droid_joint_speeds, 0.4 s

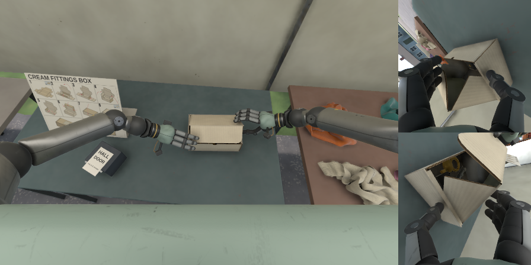R joints 58 51 -100 72 -13 42 51, 557 -196 922, 16 85 -49, 24 45 86, 82, tips 0 -51 145, 23 52 147, 0 49 147, -23 49 147. L joints 42 44 -76 88 -35 15 -8, 485 49 913, 5 -81 -58, 61 48 -63, 87, tips 0 53 145, 23 -51 147, 0 -52 146, -23 -54 147. Torso joints 903. Base. Head 0 60. Camera 122 -1 1613, 50 0 -87, 0 -100 0

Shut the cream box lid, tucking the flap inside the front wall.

[0.04, -0.04, -0.02, 0.06, -0.06, -0.13, 0.00, 0.29, 0.000, -0.004, 0.000, 0.000, 0.002, -0.001, 0.000, 0.003, 0.000, 0.000, 0.002, 0.000, -0.05, -0.05, 0.02, 0.14, 0.06, -0.37, 0.17, 0.28, 0.000, 0.001, 0.000, 0.000, 0.000, 0.000, 0.000, -0.003, -0.001, 0.000, -0.003, -0.001, 0.000, 0.000, 0.000, 0.000, 0.00, 0.00]
